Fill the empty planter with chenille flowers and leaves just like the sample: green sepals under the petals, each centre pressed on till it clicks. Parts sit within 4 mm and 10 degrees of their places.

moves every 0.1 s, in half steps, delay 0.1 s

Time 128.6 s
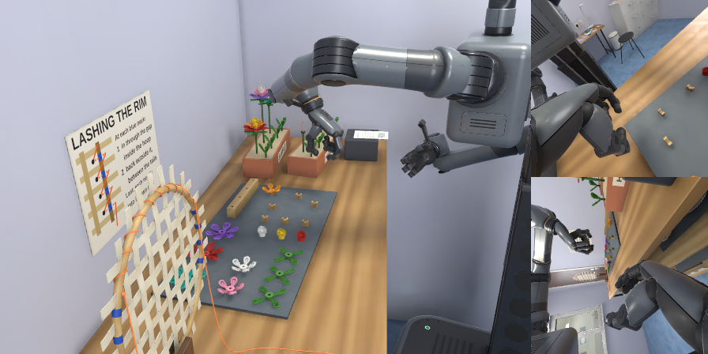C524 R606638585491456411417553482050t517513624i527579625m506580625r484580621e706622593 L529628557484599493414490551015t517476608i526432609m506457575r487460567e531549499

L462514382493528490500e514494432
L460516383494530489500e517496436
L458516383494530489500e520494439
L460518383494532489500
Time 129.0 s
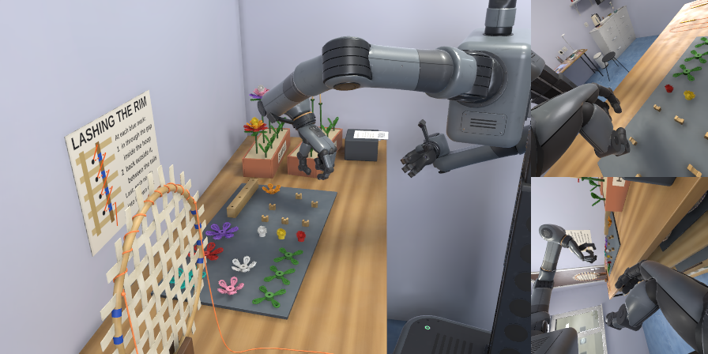C524 R607638585491456411417553482050t517513624i527579625m506580625r484580621e706622593 L521632532491599492427499569015t517476608i526432609m506457575r487460567e535548484

L461518385495534491500
L460522383497536490500
L460522383499538490500
L461526385499542492500
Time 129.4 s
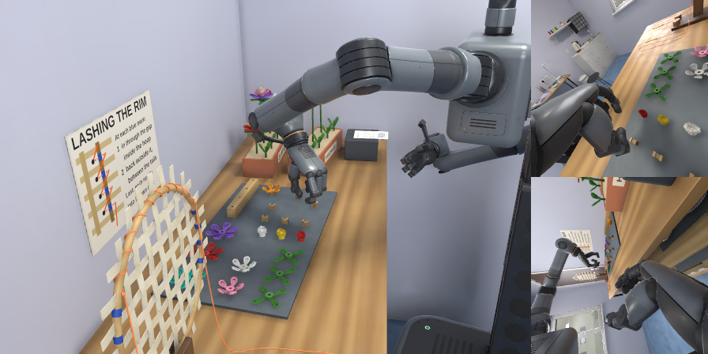C524 R607638585491456411417553482050t517513624i527579625m506580625r484580621e706622593 L512636507498600493449505586015t517476608i526432609m506457575r487460567e542547471

L462530388502546493500
L465532398502552493500
L470532415504554494500
L480530444506548498500
